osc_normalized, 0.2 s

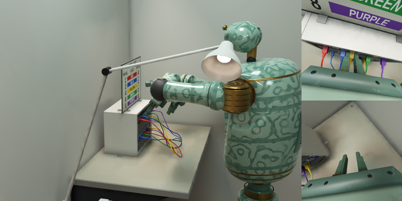R 562 -304 952, 49 -10 -87, -18 -98 1, 26. L 576 -45 1002, 56 13 -82, 22 -97 0, 13. Base. Camera -279 1590 1534, 44 -86 -24, -89 -46 0

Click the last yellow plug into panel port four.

[0.000, 0.000, 0.000, 0.000, 0.000, 0.000, 0.52, 0.000, 0.000, 0.000, 0.001, 0.001, -0.013, 0.49, 0.000, 0.000, 0.000]
